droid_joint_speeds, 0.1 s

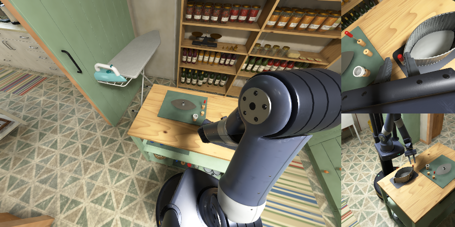R joints -37 31 126 71 -36 150, 438 125 921, 73 -16 -66, -21 -98 0, 31. Torso joints 508. Base. Camera 4 190 1524, 51 29 -81, 49 -87 0

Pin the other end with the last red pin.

[-0.13, 0.01, -0.48, 0.63, 0.08, -0.80, 0.69, -0.001, 0.000, 0.000, 0.00]
